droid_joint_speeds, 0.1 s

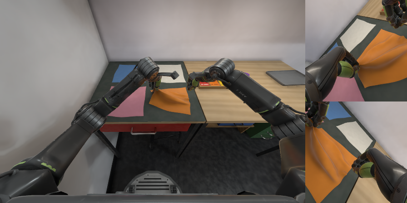R joints 61 48 -52 101 -126 74 -150, 562 -221 906, 3 1 -100, 97 24 3, 0, tips 14 48 123, 22 55 126, 3 52 126, -13 51 122, -27 53 109. L joints 60 6 -50 89 27 -92 40, 559 -27 909, 1 -1 -100, -97 24 -1, 0, tips 16 -46 121, 16 -60 126, 4 -54 123, -12 -51 122, -27 -53 110. Torso joints 357. Base. Head 0 49. Camera 102 -2 1323, 66 0 -75, 0 -100 0

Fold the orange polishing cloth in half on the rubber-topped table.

[0.00, 0.00, 0.00, 0.00, 0.00, 0.00, 0.00, 1.00, 0.000, 0.000, 0.000, 0.000, 0.000, 0.000, 0.000, 0.000, 0.000, 0.000, 0.000, 0.000, 0.000, 0.000, 0.000, 0.00, 0.00, 0.00, 0.00, 0.00, 0.00, 0.00, 1.00, 0.000, 0.000, 0.000, 0.000, 0.000, 0.000, 0.000, 0.000, 0.000, 0.000, 0.000, 0.000, 0.000, 0.000, 0.000, 0.000, 0.000, 0.000, 0.00, 0.00, 0.00]
